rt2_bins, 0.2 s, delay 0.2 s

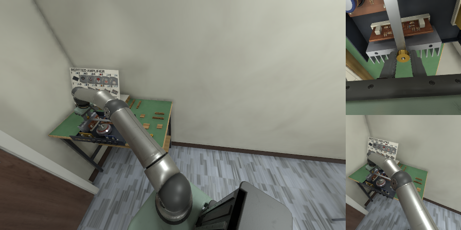R 821 -9 99, 30 15 -94, -44 90 1, 25. Camera -17 85 688, 43 -57 -70, -80 -60 0

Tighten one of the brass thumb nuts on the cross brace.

0 128 128 128 128 128 128 196
